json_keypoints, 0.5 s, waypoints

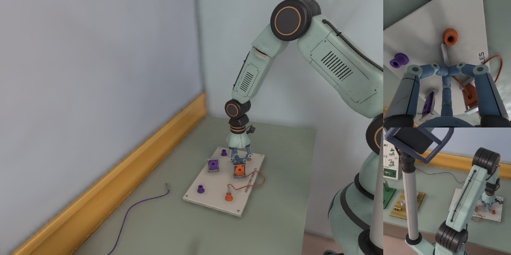R 439 65 832, 1 0 -100, -88 47 -1, 0, tips 0 -6 133, 7 5 133, -7 3 133. Base. Camera -137 689 1460, 72 -51 -47, -62 -78 -10
{"arm": {"points": [438.4, 64.4, 952.2, 448.1, 60.0, 832.2, 430.5, 69.4, 832.1], "thumb": [0.0, -6.0, 133.0], "index": [7.5, 5.2, 133.4], "middle": [-6.5, 2.7, 132.7]}, "base": [0.0, 0.0, 0.000]}

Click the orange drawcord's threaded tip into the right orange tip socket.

{"arm": {"points": [424.2, 29.1, 1006.1, 438.8, 34.3, 886.7, 423.9, 47.7, 887.1], "thumb": [0.0, 1.0, 127.9], "index": [-2.6, -1.8, 125.3], "middle": [3.4, -2.3, 124.8]}, "base": [0.0, 0.1, 0.000]}
